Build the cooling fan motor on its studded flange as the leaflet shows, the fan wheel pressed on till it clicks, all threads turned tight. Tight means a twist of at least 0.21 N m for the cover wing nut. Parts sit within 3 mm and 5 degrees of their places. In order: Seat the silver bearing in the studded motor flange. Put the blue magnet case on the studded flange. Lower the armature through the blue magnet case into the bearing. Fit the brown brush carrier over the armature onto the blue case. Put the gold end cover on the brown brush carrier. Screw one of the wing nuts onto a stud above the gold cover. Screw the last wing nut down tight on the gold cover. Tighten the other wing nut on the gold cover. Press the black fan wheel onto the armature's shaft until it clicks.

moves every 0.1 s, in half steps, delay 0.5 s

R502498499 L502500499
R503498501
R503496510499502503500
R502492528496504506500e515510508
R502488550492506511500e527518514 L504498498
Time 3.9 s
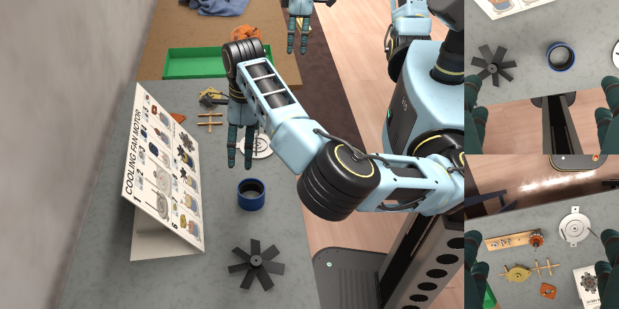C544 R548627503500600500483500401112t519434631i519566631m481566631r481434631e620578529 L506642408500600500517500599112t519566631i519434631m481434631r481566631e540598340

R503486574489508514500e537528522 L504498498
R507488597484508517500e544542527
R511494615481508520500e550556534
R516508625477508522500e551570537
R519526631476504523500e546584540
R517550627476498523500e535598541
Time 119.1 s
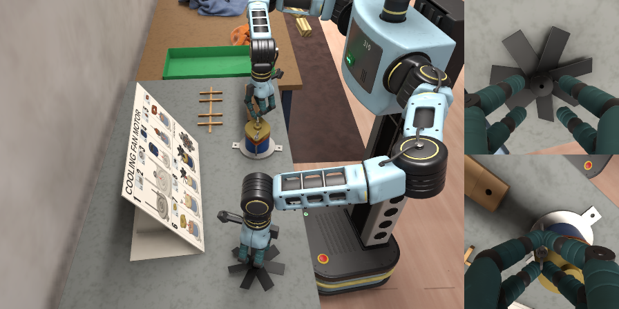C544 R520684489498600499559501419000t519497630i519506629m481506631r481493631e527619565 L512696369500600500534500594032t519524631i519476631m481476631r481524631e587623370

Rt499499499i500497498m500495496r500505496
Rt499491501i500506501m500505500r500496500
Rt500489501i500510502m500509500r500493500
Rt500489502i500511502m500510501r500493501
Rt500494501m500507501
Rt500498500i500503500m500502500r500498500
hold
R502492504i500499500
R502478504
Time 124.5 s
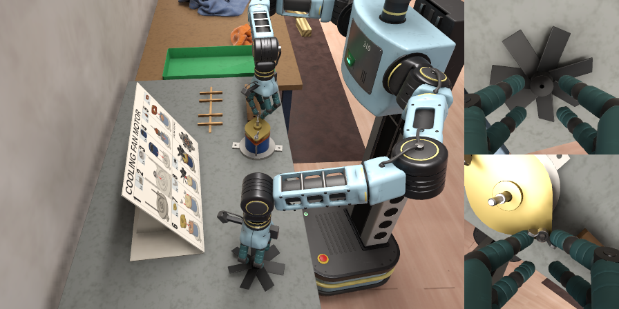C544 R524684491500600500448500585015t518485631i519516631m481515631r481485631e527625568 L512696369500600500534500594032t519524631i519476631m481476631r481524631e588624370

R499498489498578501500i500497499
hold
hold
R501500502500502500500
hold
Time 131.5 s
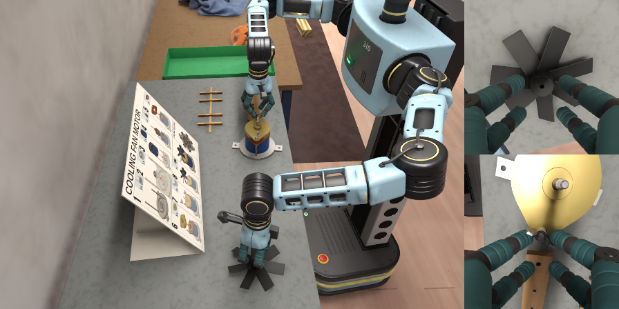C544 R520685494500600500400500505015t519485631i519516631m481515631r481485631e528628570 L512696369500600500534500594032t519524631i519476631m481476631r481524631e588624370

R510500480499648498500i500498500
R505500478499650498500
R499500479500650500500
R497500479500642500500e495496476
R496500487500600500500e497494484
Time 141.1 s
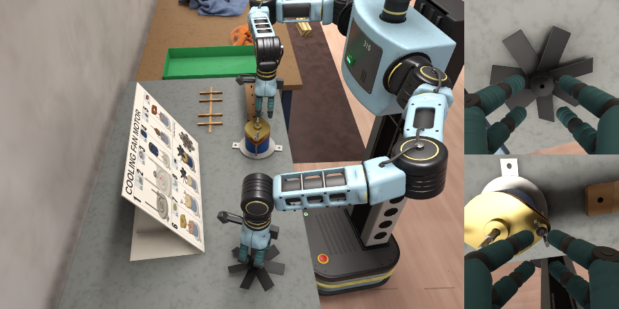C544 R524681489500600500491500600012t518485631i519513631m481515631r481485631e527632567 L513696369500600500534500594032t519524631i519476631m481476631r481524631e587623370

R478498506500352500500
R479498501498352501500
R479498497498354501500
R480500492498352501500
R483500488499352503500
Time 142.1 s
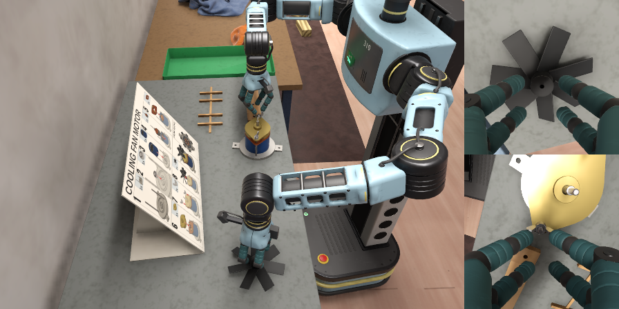C544 R517680493501600500421500439014t518485631i519515631m481515631r481485631e528631568 L512696369500600500534500594032t519524631i519476631m481476631r481524631e587623370

R516510519500626500500
R519504517498642501500
R524502513500646500500
R525502510500648500500t500501500
R524500504500648500500i500499500
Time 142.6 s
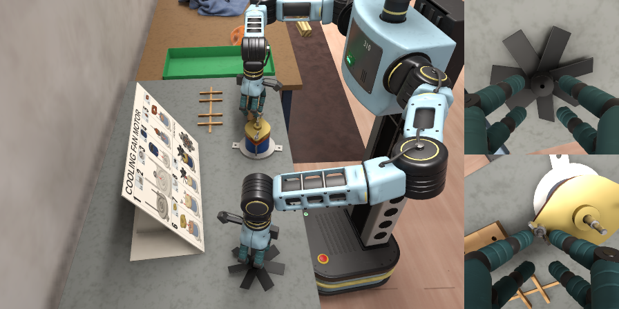C544 R516684491500600500452500412014t518485631i519515631m481515631r481485631e527632567 L512696369500600500534500594032t519524631i519476631m481476631r481524631e587623370

R526500499500648500500
R523500493500648500500
R522500490499648498500
R517500485500648500500
R515500481500648500500t501501500
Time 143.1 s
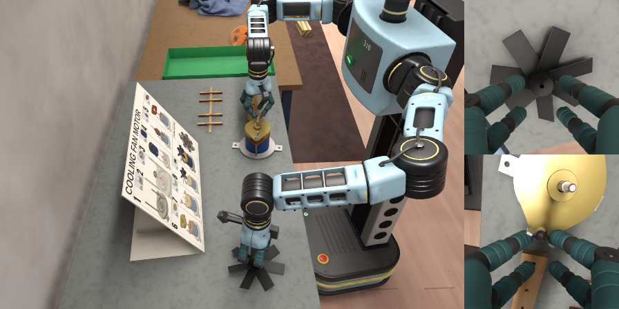C544 R520685494500600500400500495015t518484631i519516631m481515631r481485631e528633570 L512696369500600500534500594032t519524631i519476631m481476631r481524631e587623370

R510500480500648500500
R505500478500648500500i500498500
R499500479500648500500
R496498482500632500500
R499490494500554500500
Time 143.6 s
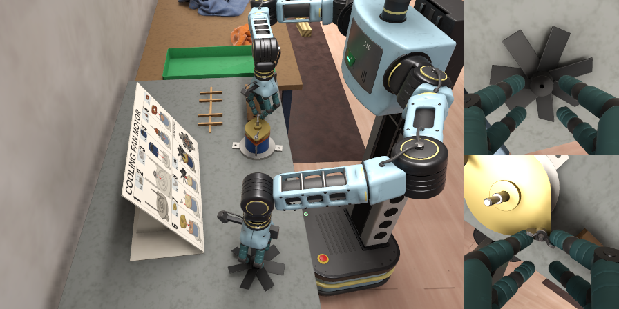C544 R524685492500600500448500585015t518485631i519516631m481515631r481485631e528635567 L513696369500600500534500594032t519524631i519476631m481476631r481524631e587623370

R504480509498462501500
R505474520498392501500
R504474527498362501500
R500482527500354500500t499500500i500500499
R494492525500352500500i500501500
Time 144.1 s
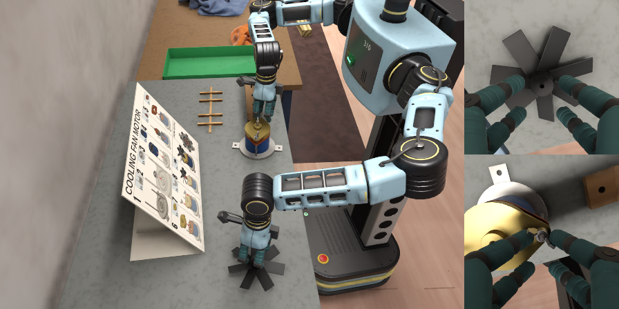C544 R524685487500600500545500589014t519485631i519516632m481515631r481485631e527637563 L513696369500600500534500594032t519524631i519476631m481476631r481524631e587623370

R489498523500352500500
R485500520500352500500
R483498515501352502500
R481498511501350502500
R478498506500350500500
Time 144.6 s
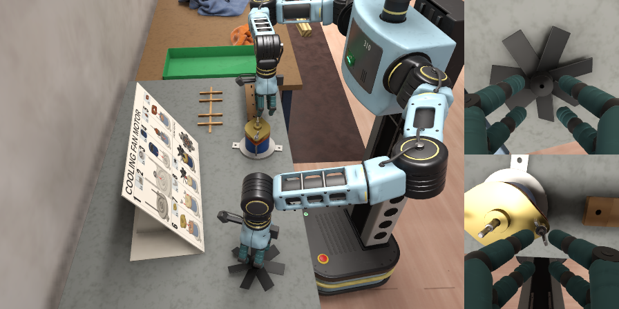C544 R524681491500600499470501595012t519485631i519514631m481515631r481485631e528634567 L513696369500600500534500594032t519524631i519476631m481476631r481524631e587623370

R479500501500352500500
R479500497500352500500
R480500492498352501500
R483498488498352501500
R486500485500360500500
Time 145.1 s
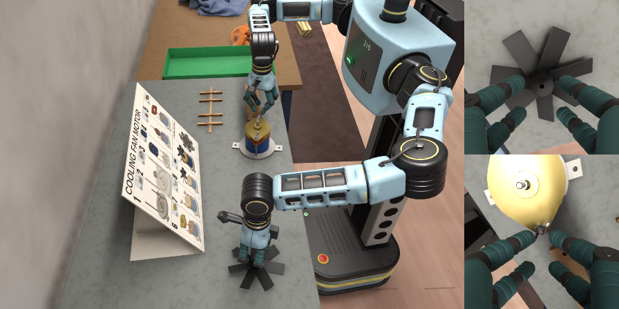C544 R521680494500600500402500519013t518485631i519515631m481515631r481485631e528633570 L512696369500600500534500594032t519524631i519476631m481476631r481524631e587623370

R492512488500398500500
R498524496500452500500
R505528506500528500500
R510520515498590501500e504506513
R516510519500630500500
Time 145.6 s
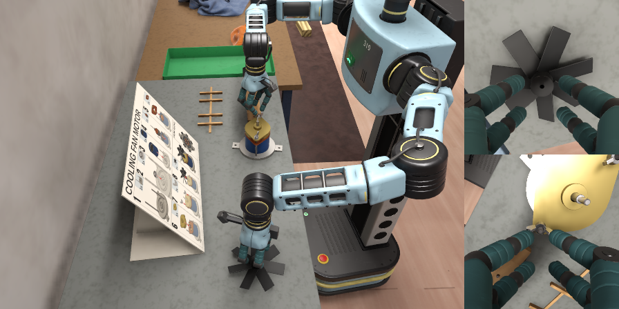C544 R516680492500600500436500423013t518485631i519515631m481515631r481485631e527632567 L512696369500600500534500594032t519524631i519476631m481476631r481524631e587623370

R520504519500644500500
R525502515500648500500t501500500
R525502510500650500500
R526500503500652500500
R526500499500652500500i500499499
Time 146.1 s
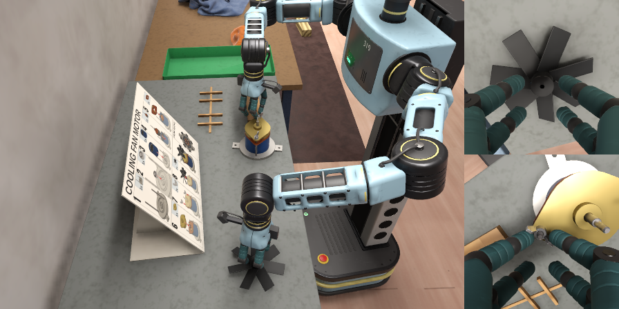C544 R516685492500600500438500422014t518485631i519515631m481515631r481485631e528633568 L512696369500600500534500594032t519524631i519476631m481476631r481524631e587623370

R523500493500650500500
R521500488500650500500i500498499
R519500484500650500500
R515500480499652498500
R509500478499652498500
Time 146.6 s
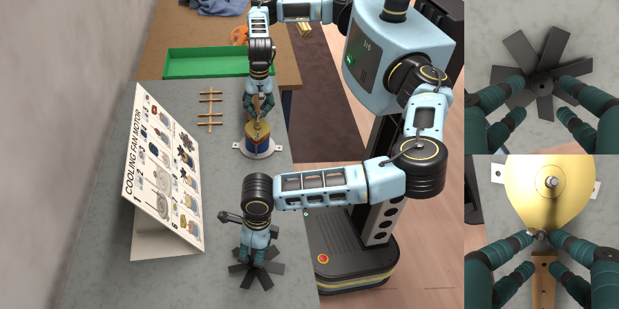C544 R521685494500600500402500517015t519485631i519516631m481515631r481485631e528635570 L513696369500600500534500594032t519524631i519476631m481476631r481524631e587623370

R505500478499646498500i500498500
R500500482500624500500
R498500487500598500500
R497500490500578500500
R498500492500566500500
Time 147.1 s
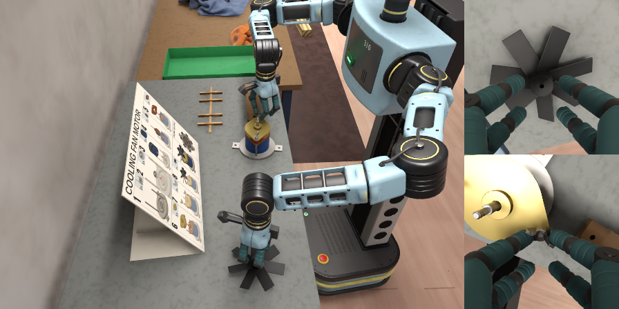C544 R524685491500600500470500595015t519485631i519516631m481515631r481485631e528638566 L513696369500600500534500594032t519524631i519476631m481476631r481524631e587623370

R497500495500546500500
hold
Ri500497499
hold
hold
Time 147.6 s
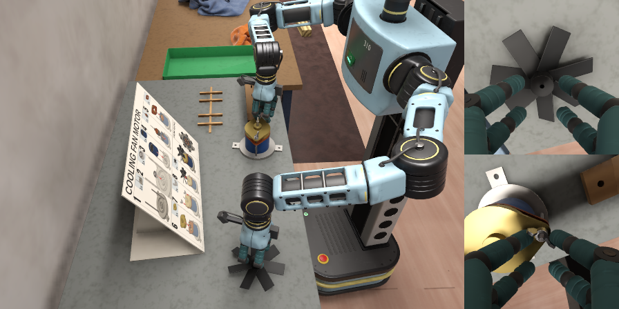C544 R524685487500600500547500588015t519485631i519516631m481515631r481485631e527639563 L513696369500600500534500594032t519524631i519476631m481476631r481524631e587623370

R504490509500452500500t500500499
R508480516500404500500
R509474522500368500500
R504474527498356501500t500500501i500499500
R500482529498354501500i500501500
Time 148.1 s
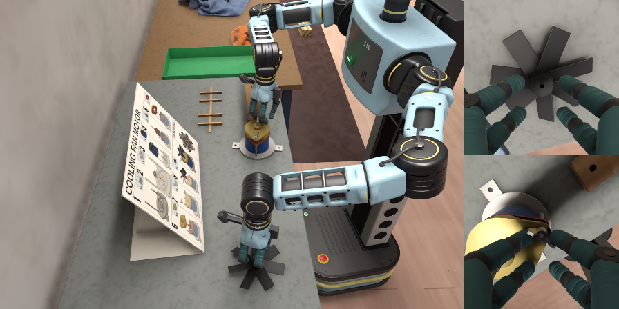C544 R524685486500600500560500580014t519485631i519516631m481515631r481485631e527639562 L513696369500600500534500594032t519524631i519476631m481476631r481524631e587623370

R495490527500352500500
R489496523500352500500
R485500520500352500500
R481500516500352500500
R479500512500352500500i500501500
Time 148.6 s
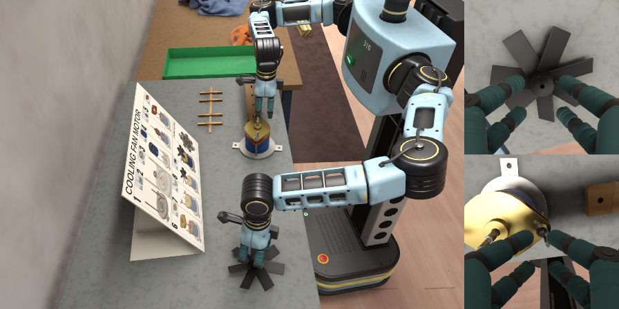C544 R524681489500600500491500600012t519485631i519513631m481515631r481485631e528636566 L513696369500600500534500594032t519524631i519476631m481476631r481524631e587623370

R478498506498352501500
R479498501498352501500
R479500497499352503500
R480500492501350502500
R482500486501350502500
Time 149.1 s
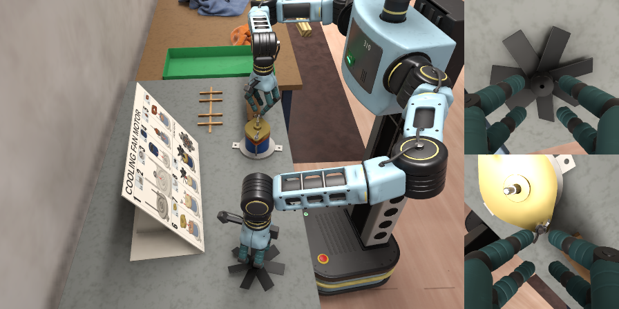C544 R522681493500600500408500540013t519485631i519514631m481515631r481485631e528634569 L512696369500600500534500594032t519524631i519476631m481476631r481524631e587623370

R486500485500360500500
R492512488500400500500
R498524496498452501500
R504526505498514501500
R508520512500560500500
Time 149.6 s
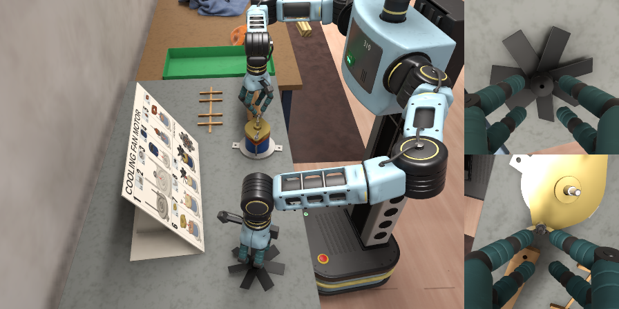C544 R517681493500600500422500438014t519485631i519515631m481515631r481485631e528633568 L512696369500600500534500594032t519524631i519476631m481476631r481524631e587623370

R510510515500590500500
R512504516500602500500
R516502515500606500500
R517502512500606500500
R518500509500606500500t500500499
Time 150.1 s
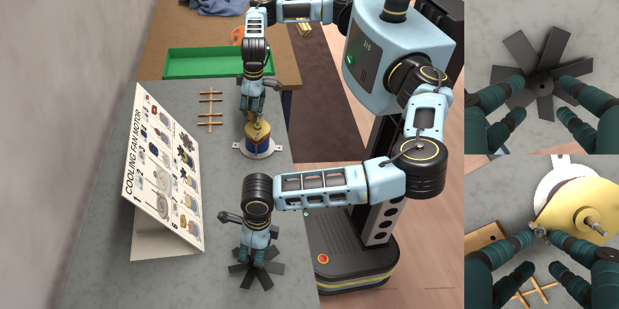C544 R515684491500600500457500410014t519485631i519515631m481515631r481485631e528634567 L512696369500600500534500594032t519524631i519476631m481476631r481524631e587623370

R519500507500604500500i500499500
R518500505500604500500t500501499i500499501
R519500502500606500500
R520500499500606500500t500501500i500498500m500499500r500501500
R518500496500606500500t500504499i500493498m500494498r500507498e498504492
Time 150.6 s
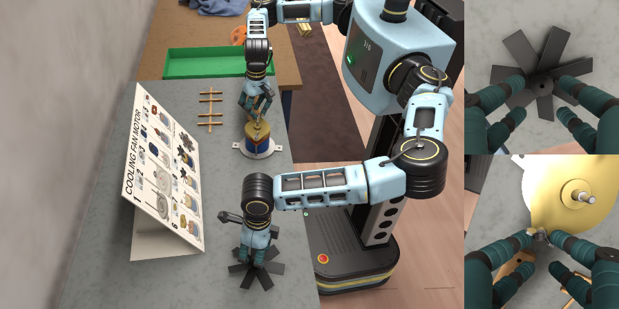C544 R518685493500600500408500462015t519485632i519516631m481515631r481485631e528636569 L513696369500600500534500594032t519524631i519476631m481476631r481524631e587623370

R517500494500606500500t500507497i500488495m500489496r500512496e497502490
R514500493499600498500t501508497m500489496
R511500495499572498500t501506498i500491496m500495498r500504498
Rt501504499i500494498m500501501r500498500
Rt501503499i500495498m500503501r500497501
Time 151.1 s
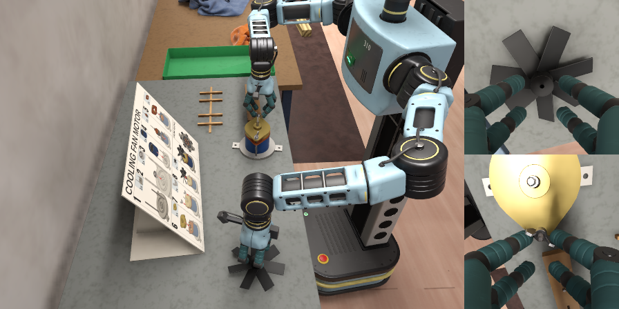C544 R521685494500600500407500536015t518484631i519516632m481515631r481485631e529638569 L513696369500600500534500594032t519524631i519476631m481476631r481524631e587623370

Rt501502500i500496499m500504502r500497502
R503500501500502500500i500497499r500497501
Rm500503501r500497501
Rt500502500
Rm500502501r500498501
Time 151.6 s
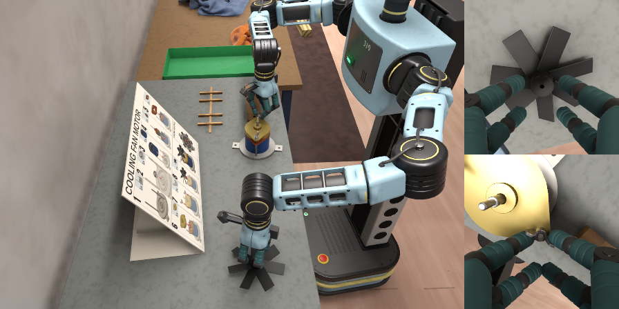C544 R524685492500600500438500579013t518485631i519515631m481507628r481492629e528638568 L512696369500600500534500594032t519524631i519476631m481476631r481524631e587623370

R503500501500514500500i500497500
R505500497500540500500t501501499m500502500r500498500
R508500494500562500500m500501500
R507500492500576500500i500497499r500499500
R506500490500580500500t501501500
R506500488500580500500t501503500i500495499m500499500r500501500
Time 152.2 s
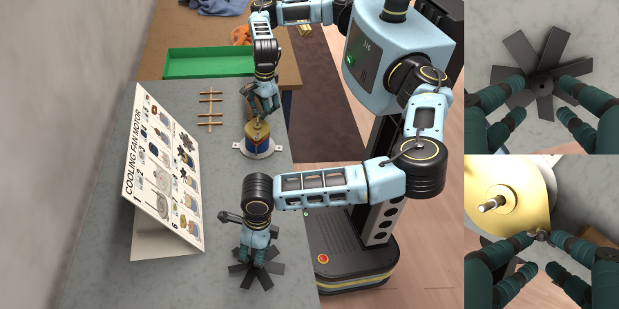C544 R524685492500600500440500580015t518485631i519516631m481512631r481488630e528638568 L512696369500600500534500594032t519524631i519476631m481476631r481524631e587623370

R505500491500566500500t501504499i500493498m500496499r500504499
R504500494500542500500m500497499
Rt501503499i500494498m500499499r500502499
R503500501t501502499i500495498m500501500r500499500
hold
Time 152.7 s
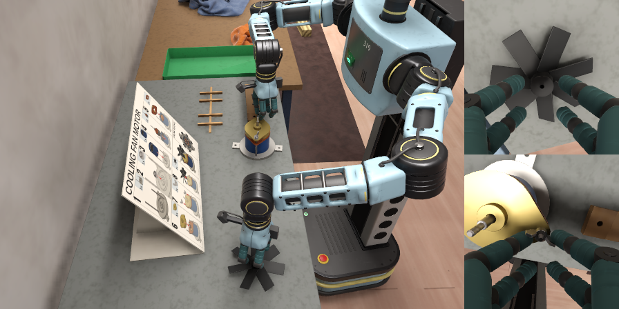C544 R525685490500600500486500599016t518484631i519517631m481513630r481487630e528639566 L512696369500600500534500594032t519524631i519476631m481476631r481524631e587623370

Ri500496499m500502501r500498501
R504500503500496500500t501501500r500498501
R504498503500472500500
R503492501500448500500
R503468501498450501500m500501500
